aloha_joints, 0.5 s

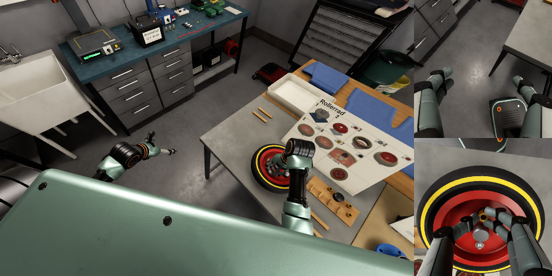R joints 1 1 102 1 -103 -62, 424 -238 91, 0 1 -100, 47 88 1, 6, tips 0 -14 145, 12 11 146, -12 7 146. L joints -31 35 127 22 -53 103, 403 301 150, 60 -11 -79, -18 -98 0, 107, tips 0 63 145, 12 -61 147, -12 -62 147. Torso joints 931. Base. Camera 118 17 797, 50 12 -86, 23 -97 0
[-0.548, 0.606, 2.218, 0.376, -0.927, 1.789, 0.85, 0.000, 0.063, 0.145, 0.012, -0.061, 0.147, -0.012, -0.062, 0.147, 0.024, 0.009, 1.785, 0.015, -1.804, -1.076, 0.05, 0.000, -0.014, 0.145, 0.012, 0.011, 0.146, -0.012, 0.007, 0.146, 0.931, 0.000, 0.000, 0.000]

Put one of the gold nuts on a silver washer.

[-0.551, 0.609, 2.220, 0.375, -0.925, 1.792, 0.85, 0.000, 0.063, 0.145, 0.012, -0.061, 0.147, -0.012, -0.062, 0.146, 0.019, -0.005, 1.786, -0.005, -1.808, 0.017, 0.00, 0.000, -0.004, 0.141, 0.012, 0.002, 0.142, -0.012, -0.002, 0.142, 0.931, 0.000, 0.000, 0.000]
